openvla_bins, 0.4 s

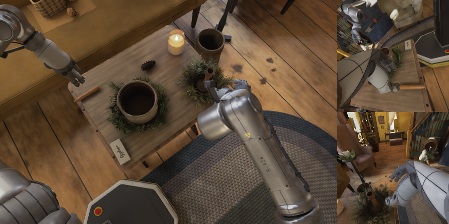R 196 -85 656, -11 -35 93, 98 -20 4, 59, tips 12 13 134, 26 89 136, 7 88 135, -11 43 72. L -359 -125 710, -1 30 95, -86 -48 14, 48, tips 13 -19 134, 25 -83 136, 6 -83 135, -11 -44 71. Camera 1498, 2 -31 -95

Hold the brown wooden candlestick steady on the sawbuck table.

117 99 171 154 121 139 147 128 128 128 128 128 128 128 128 128 128 128 128 115 144 163 127 144 181 117 128 128 128 128 128 128 128 128 128 128 128 128
